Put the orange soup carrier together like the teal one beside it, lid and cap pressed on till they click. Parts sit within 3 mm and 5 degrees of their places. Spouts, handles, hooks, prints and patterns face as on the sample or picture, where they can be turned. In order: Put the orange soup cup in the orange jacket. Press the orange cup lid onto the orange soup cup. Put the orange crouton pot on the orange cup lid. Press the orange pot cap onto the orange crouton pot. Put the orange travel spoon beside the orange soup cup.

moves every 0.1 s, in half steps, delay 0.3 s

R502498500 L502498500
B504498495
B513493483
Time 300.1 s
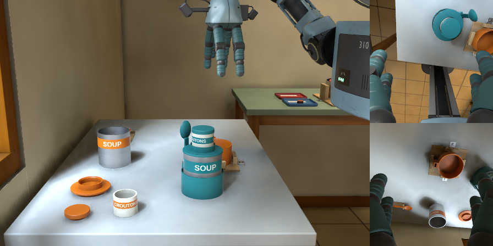C514 R527522536500600500515500401112t519434631i519566631m481566631r481434631e576469595 L519520458500600500485500599112t519566631i519434631m481434631r481566631e575479408

B524485466
B534478451
B542473440
R497504508 L497502508 B546470435
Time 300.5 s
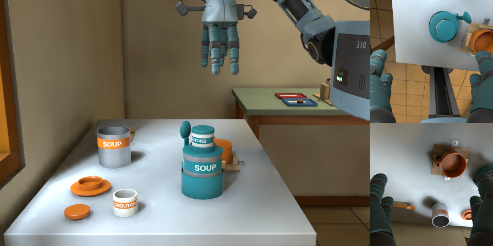C514 R525521542500600501510501401112t519434631i519566631m481566631r481434631e575469599 L513520465500600501490499599112t519566631i519434631m481434631r481566631e565479413

B546470435
B542473440
B535478450
B526484463
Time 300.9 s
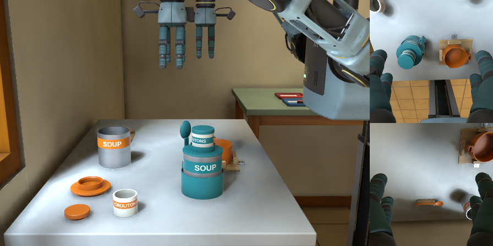C514 R512522573501600500491500400112t519434631i519566631m481566631r481434631e575469619 L486521500501600500508500600112t519566631i519434631m481434631r481566631e530479437

B514491480
hold
hold
hold
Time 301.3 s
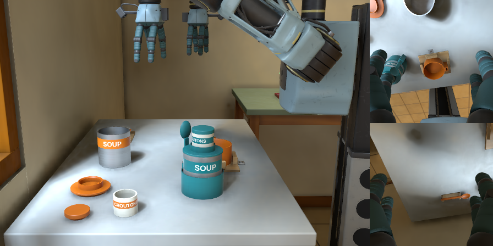C514 R510522593500600499480500402112t519434631i519566631m481566631r481434631e577469631 L475520523500600499520501598112t519566631i519434631m481434631r481566631e511479455

hold
hold
hold
hold
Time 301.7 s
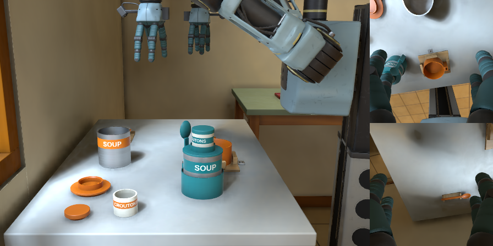C514 R511521591500600500480500402112t519434631i519566631m481566631r481434631e577469630 L476520521500600500520500598112t519566631i519434631m481434631r481566631e511479455

hold
hold
hold
hold
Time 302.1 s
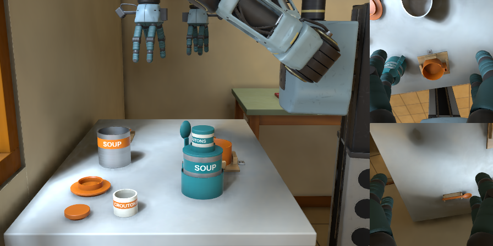C514 R510522592500600500480500402112t519434631i519566631m481566631r481434631e577469630 L476520522500600500520500598112t519566631i519434631m481434631r481566631e511479455

L488516497t500495500i500505500m500505500r500495500
L473532493
L448554485t500495500i500505500m500505500r500495500
L428570481t500495500i500504500m500504500r500495500
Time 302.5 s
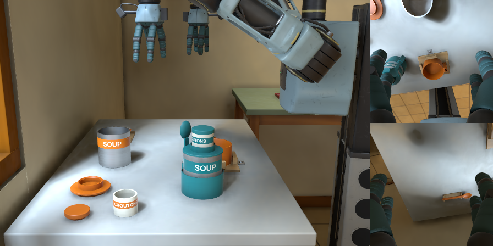C514 R510522592500600500480500402112t519434631i519566631m481566631r481434631e577469630 L476520522500600500520500598112t519566631i519434631m481434631r481566631e511479455

L413582479t500495500i500505500m500505500r500495500
L409590479t500496501i500507502m500507502r500493502
L418598480t500484502i500526502m500526502r500475502
L430608483t500495500i500507501m500507501r500492501
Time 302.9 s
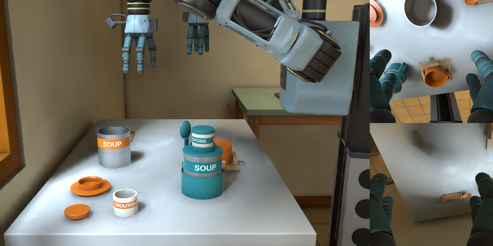C514 R510522592500600500480500402112t519434631i519566631m481566631r481434631e577469630 L465530520501600500520500598101t519558631i519441631m481441631r481559631e507485457

L444616486t500486501i500520501m500520501r500480501
L459620488t500509498i500488497m500488497r500512497
L475610492r500513498
L487594495e490536505
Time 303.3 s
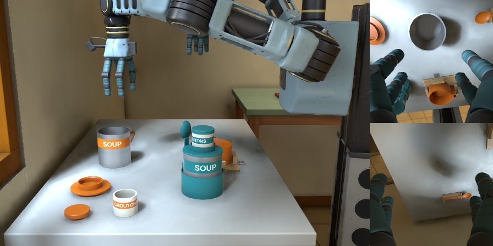C514 R510522592500600500480500402112t519434631i519566631m481566631r481434631e577469630 L453547517501600500520500598076t519548632i519456633m481456633r481544633e503493460

L496562496
Lt500501500
Li500498500m500498500
hold
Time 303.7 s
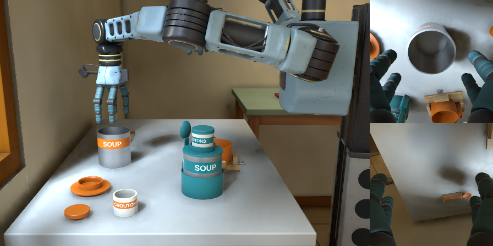C514 R510522592500600500480500402112t519434631i519566631m481566631r481434631e577469630 L450562516501600500520500598095t519556631i519445631m481445631r481555632e501500460

hold
hold
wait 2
L504498498
hold
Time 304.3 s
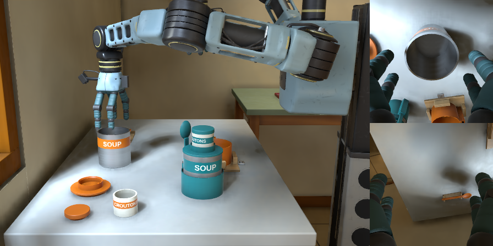C514 R510522592500600500480500402112t519434631i519566631m481566631r481434631e577469630 L450564516500600500520500598097t519557631i519443631m481443631r481556631e501500460

L504498498
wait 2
L504520500
L504540500500500502500
L504554500
L504556500
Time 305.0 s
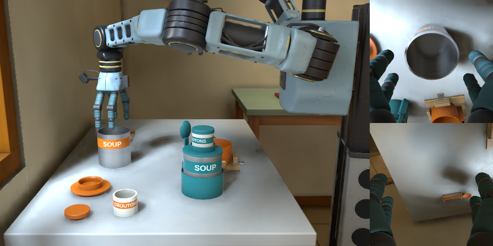C514 R510522592500600500480500402112t519434631i519566631m481566631r481434631e577469630 L450564516500600500520500598097t519557631i519443631m481443631r481556631e501500460

L504544500
L504530500t500494500i500507500m500507500r500495500
L502518498t500488500i500513500m500513500r500489500
L502510498t500488500
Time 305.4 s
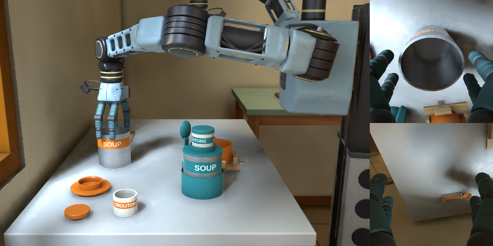C514 R510522592500600500480500402112t519434631i519566631m481566631r481434631e577469630 L450573516500600500520500598097t519557631i519443631m481443631r481556631e501504460

Lt500495500i500505500m500505500r500489500
Lt500501500i500499500m500500501r500497499
Lt500495500i500508500m500507500r500496500
Lt500488500i500519500m500519500r500486500
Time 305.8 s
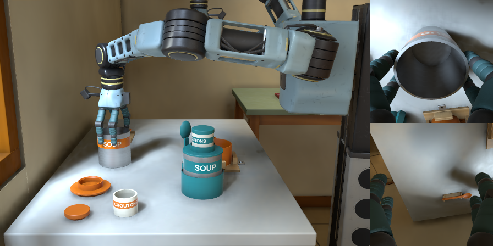C514 R510522592500600500480500402112t519434631i519566631m481566631r481434631e577469630 L450575516499600500520500598081t519548631i519451631m481452631r481547631e500505460

Lt500481499i500529498m500529497r500476499
Lt500481499i500529498m500529497r500474498
L502496500r500474498
L504476500
L506450499500502500500
L524422498500508500500
L546404497502514500500
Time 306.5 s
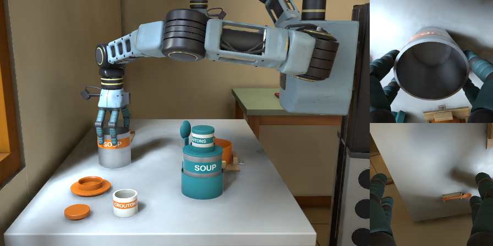C514 R510522592500600500480500402112t519434631i519566631m481566631r481434631e577469630 L450575516500600500520500598077t519547631i519453631m481454631r481546631e501505460

L576402496500520500500
L602408496500524500500
L622422496500526500500e530448443
L634432496500528498500
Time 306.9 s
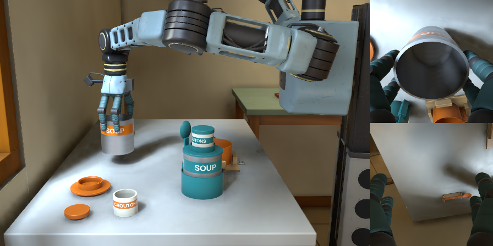C514 R510522592500600500480500402112t519434631i519566631m481566631r481434631e577469630 L455562516499600500526500597077t519547631i519453631m481454631r481546631e502498455

L642444496500530498500
L646454497500530498500
L648464497500532498500
L650474497500532498500e523476470
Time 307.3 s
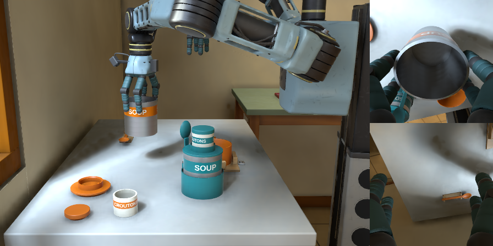C514 R510522592500600500480500402112t519434631i519566631m481566631r481434631e577469630 L475551516498600501540500592077t519547631i519453631m481454631r481546631e507491446

L652486495498532498500e520480476
L650500495498532498500e516482484
L638520496500530496500e507492493
L620538496500526496500e500498502
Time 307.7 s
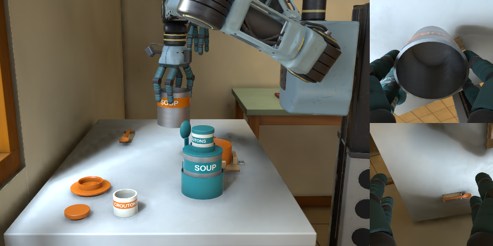C514 R510522592500600500480500402112t519434631i519566631m481566631r481434631e577469630 L498546516498600501555500584077t519547631i519453631m481454631r481546631e511487440

L586552497500520496500
L554558497500516498500
L528544497
hold
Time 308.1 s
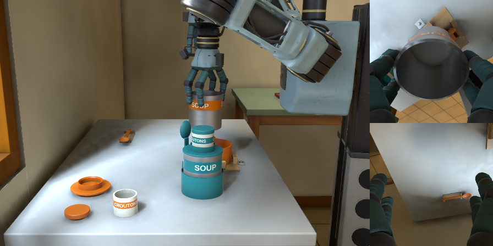C514 R510522592500600500480500402112t519434631i519566631m481566631r481434631e577469630 L517551516499600500566501575077t519547631i519453631m481454631r481546631e512486440

hold
L504502500
hold
hold
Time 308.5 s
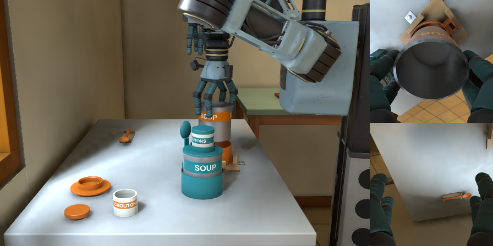C514 R510522592500600500480500402112t519434631i519566631m481566631r481434631e577469630 L520556515499600500569500572077t519547631i519453631m481454631r481546631e511487441

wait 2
L500506500
L500512498
L498522498
L500530498
L500540498
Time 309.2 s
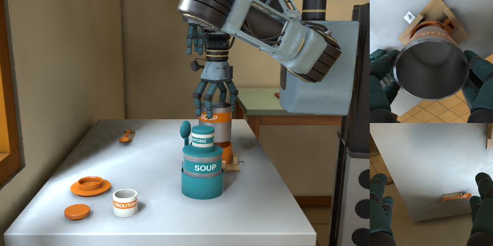C514 R510522592500600500480500402112t519434631i519566631m481566631r481434631e577469630 L520557515499600501569500572077t519547631i519453631m481454631r481546631e511488441

L502548500
L502552500
L502550500500500500500
L502542498e491512511
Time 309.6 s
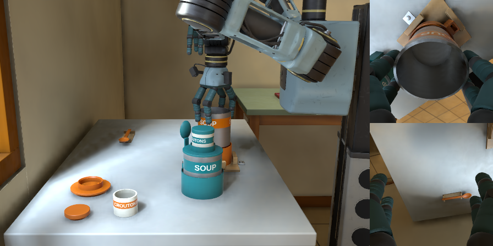C514 R510522592500600500480500402112t519434631i519566631m481566631r481434631e577469630 L520562515500600500569500572077t519547631i519453631m481454631r481546631e509490442

L502532498
L504522498
L502514500
L502508500
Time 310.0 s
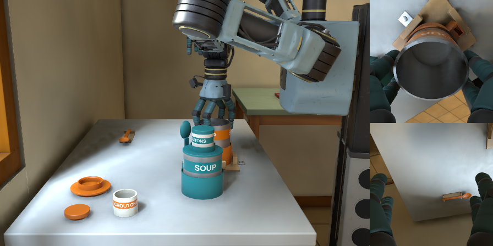C514 R510522592500600500480500402112t519434631i519566631m481566631r481434631e577469630 L519570515500600500569500572077t519547631i519453631m481454631r481546631e507493444

hold
hold
hold
L502504498t500491500i500514500m500514500r500487500
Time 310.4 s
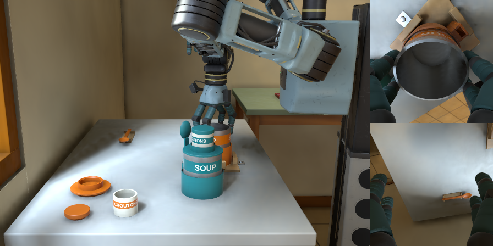C514 R510522592500600500480500402112t519434631i519566631m481566631r481434631e577469630 L520572515500600500569500572077t519546631i519453631m481454631r481546631e507493444

Lt500500501i500499500m500500501r500499500
Lt500502500i500498500m500498500r500502500
Lt500504500i500496500m500496500r500504500
Lt500508500i500493500m500493500r500508500
Lt500508500i500493500m500493500r500508500
Lt500504500i500496500m500495500r500505500
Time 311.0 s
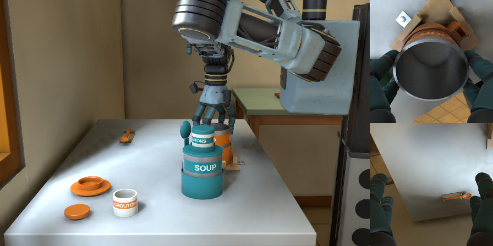C514 R510522592500600500480500402112t519434631i519566631m481566631r481434631e576469630 L520573515500600500569500572082t519549631i519451631m481452631r481548631e507493444

Lm500498500r500501500
hold
Lt499499500
hold
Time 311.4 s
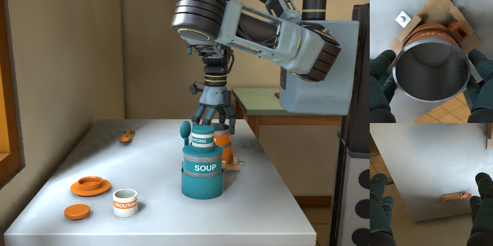C514 R510522592500600500480500402112t519434631i519566631m481566631r481434631e577469630 L520573515500600500569500572095t519556631i519445631m481445631r481555631e507493444

hold
L502476500
L500450500
L496428496
L487420489
L461426474
L433438456
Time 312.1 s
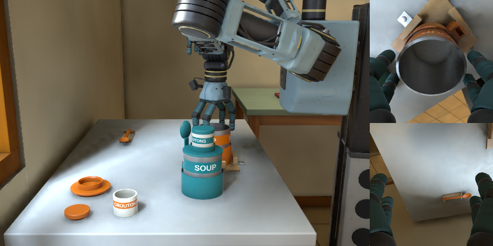C514 R510522592500600500480500402112t519434631i519566631m481566631r481434631e577469630 L519567515500600500569500572094t518555631i519445631m481445631r481554631e508491442

L408458441
L393474432t500494500i500507500m500505500r500494500e528518441
L384492427t500488500i500513500m500511500r500488500e525522449
L380502424t500488500i500513500m500511500r500488500
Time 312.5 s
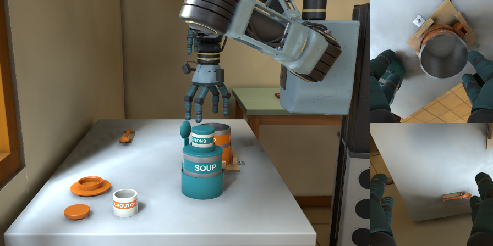C514 R510522592500600500480500402112t519434631i519566631m481566631r481434631e577469630 L511556510500600501569500572094t518555631i519445631m481445631r481554631e513491434

L378512424t500495500i500510500m500511500r500489500
L378518424t500495500m500504500r500495500
L378526424i500503500m500504500r500496500
L380532424t500496500i500505500m500504500r500496500
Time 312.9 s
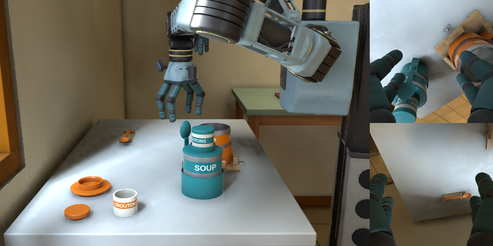C514 R510522592500600500480500402112t519434631i519566631m481566631r481434631e577469630 L492556499501600501569499572070t518543631i519457631m481456631r481543631e516495426

L382538424t500491499i500514499m500513499r500487499
L384542425t500497500i500505500m500504500r500495500e485520512
L384550427t500501500i500497500m500499500r500502500e480516520
L386556429e475522527
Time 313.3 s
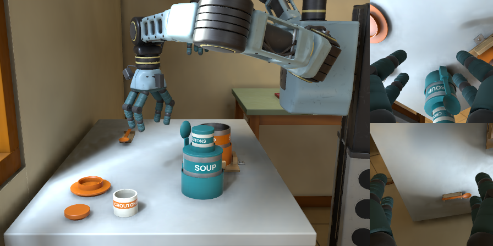C514 R510522592500600500480500402112t519434631i519566631m481566631r481434631e577469630 L473560487501600501569499572059t518538631i519463631m481461631r481537631e516499424

L391568433
L401576438r500503500
L423580452
L448576467
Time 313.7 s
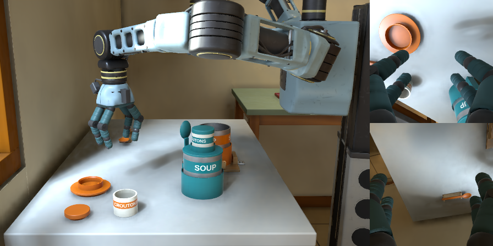C514 R510522592500600500480500402112t519434631i519566631m481566631r481434631e577469630 L457567478501600501569499572061t518539631i519462631m481462631r481538631e514501426

L472554481
L487532491
hold
hold
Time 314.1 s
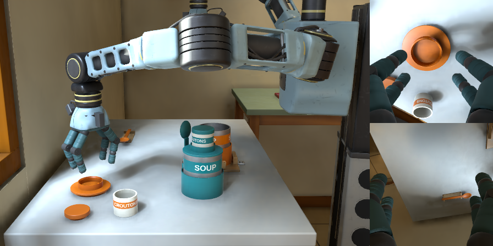C514 R510522592500600500480500402112t519434631i519566631m481566631r481434631e577469630 L444580470501600501569499572062t518539631i519461631m481461631r481539631e509508432

hold
hold
L502512500
L504524500498500500500
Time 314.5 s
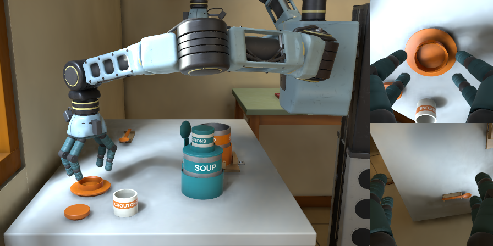C514 R510522592500600500480500402112t519434631i519566631m481566631r481434631e577469630 L443582470500600500569500572062t518539631i519461631m481461631r481539631e509509432

L504534498
L504534498
L504526500
L502518500t500494500i500506500m500506500r500494500
L502510500t500488500i500512500m500512500r500488500
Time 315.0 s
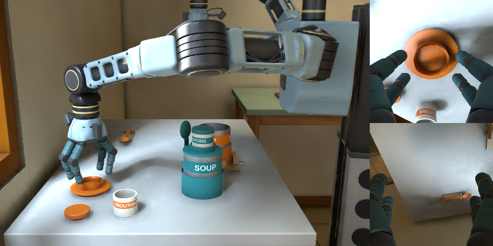C514 R510522592500600500480500402112t519434631i519566631m481566631r481434631e577469630 L444585469500600500569500572063t518539631i519461631m481461631r481539631e508511433

L502508500t500488500i500512500r500488500
Lt500496500i500504500m500504500r500496500
Lt500494499i500510498m500510498r500491498
Lt500486496i500522494m500522493r500479494
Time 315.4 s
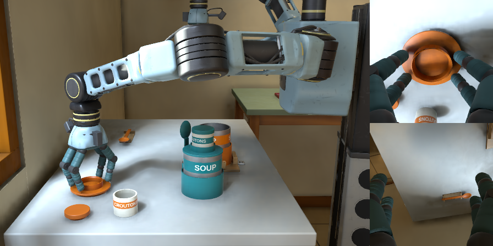C514 R510522592500600500480500402112t519434631i519566631m481566631r481434631e577469630 L444589469500600499569501572049t518532631i519467631m481467631r481533631e508512433

Lt500478493i500533488m500533487r500468488
Lm500532489
Lt500480494m500531489r500471489
L502496500
L502476500m500530489
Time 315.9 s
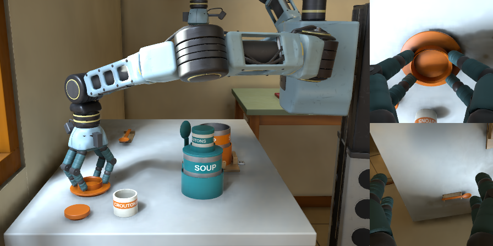C514 R510522592500600500480500402112t519434631i519566631m481566631r481434631e577469630 L444589469500600499569501572042t519528630i519470631m481471631r481528630e508512433

L506452501
L519426510
L538408522
L562404538e523454474
L583406548e525452473
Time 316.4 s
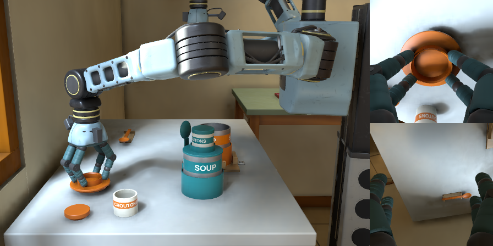C514 R510522592500600500480500402112t519434631i519566631m481566631r481434631e577469630 L444583470500600499569501572042t519528630i519470631m481471631r481528630e509510432

L598414556
L607420562
L613430567
L616436569
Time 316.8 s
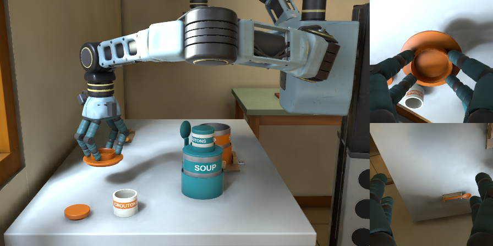C514 R510522592500600500480500402112t519434631i519566631m481566631r481434631e577469630 L455569476499600499569501572042t519528630i519470631m481471631r481528630e513503427

L619442568
L620446570
L622450570
L624456572e498464520
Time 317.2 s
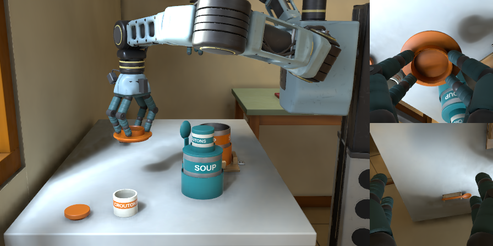C514 R510522592500600500480500402112t519434631i519566631m481566631r481434631e577469630 L470560486499600499569501572042t519528630i519470631m481472631r481528630e516499425

L626462572e495462529
L626468574e490460539
L628478573e487460546
L626488574e482462556
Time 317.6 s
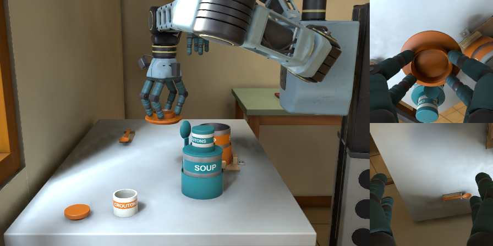C514 R510522592500600500480500402112t519434631i519566631m481566631r481434631e577469630 L491551498499600499569501572042t519528630i519470631m481472631r481528630e517493426

L617506569e480468560
L602522558e478476561
L574540541e479490550
L547546525
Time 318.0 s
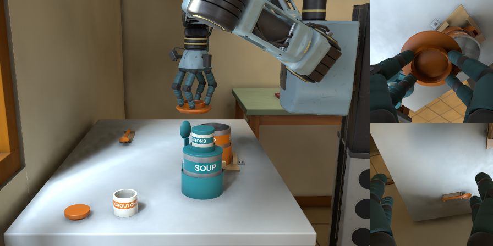C514 R510522592500600500480500402112t519434631i519566631m481566631r481434631e577469630 L510549510499600499569502572042t519528630i519470631m481472631r481528630e514487434

L525538512
hold
hold
L504502500
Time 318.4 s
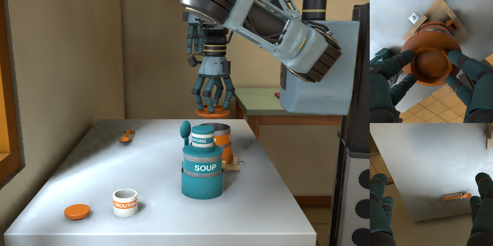C514 R510522592500600500480500402112t519434631i519566631m481566631r481434631e577469630 L519555515499600499569501572042t519528630i519470631m481472631r481528630e511486441

hold
L502500500
hold
Li501532488m501530489r501472490
L502506498i501532488m501530489r501472490
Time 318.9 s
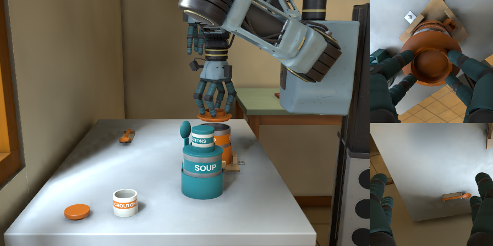C514 R510522592500600500480500402112t519434631i519566631m481566631r481434631e577469630 L520556516500600499569501572042t519528630i519470631m481472631r481528630e511486442

L502516498i501532488m501530489r501472490
L502524498i501532488m501530489r501471490
L502528498i501532488m501530489r501471490
L502530500i501532488m501530489r501472490
L502528498i501532488m501530489r501472490
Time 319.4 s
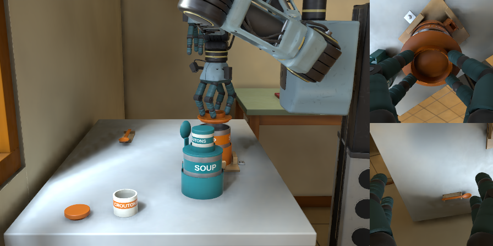C514 R510522592500600500480500402112t519434631i519566631m481566631r481434631e577469630 L520558515500600499569501572042t519528630i519470631m481472631r481528630e511487442

L502526500i501532488m501530489r501472490
L502524500i501532488m501530489r501472490
L502524500i502532488m502530489r502472490
L502524498i502532488m502530489r502472489
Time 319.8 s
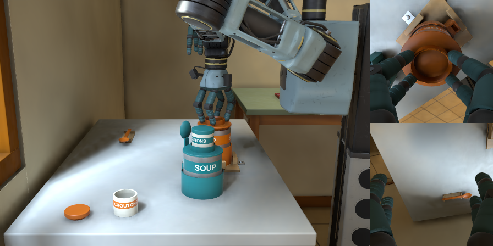C514 R510522592500600500480500402112t519434631i519566631m481566631r481434631e577469630 L520563515500600499569501572042t519528630i519470631m481472631r481528630e509489443

L502528498
hold
L500526498
L500524498
